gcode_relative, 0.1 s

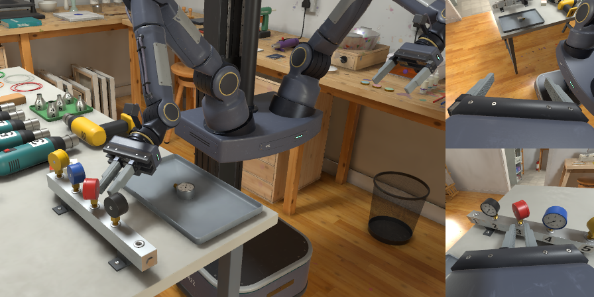R 334 -675 78, 44 -82 -36, -88 -47 0, 17. L 463 65 215, -14 -74 -66, -96 27 -11, 110. Camera 1061 -972 545, -70 56 -44, 61 79 5

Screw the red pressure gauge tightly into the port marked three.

T1 G91 G1 X-2.2 Y-2.7 Z-1.0 A0.0 B0.1 C5.0 S17.5
